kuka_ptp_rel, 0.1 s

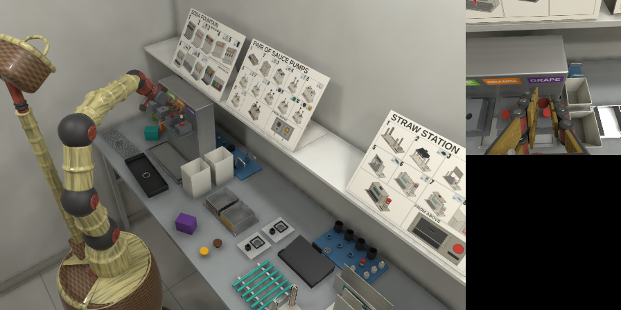R joints -39 -10 23 90 -33 49 55, 572 291 389, 64 -1 -77, -1 -100 1, 17. Torso joints 151. Base. Camera -140 -1034 1398, 46 60 -65, 79 -62 -2

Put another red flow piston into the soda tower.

PTP_REL {A1 -2.46, A2 2.58, A3 -0.32, A4 -2.64, A5 -1.02, A6 1.72, A7 2.45}
GRIP(13.9)
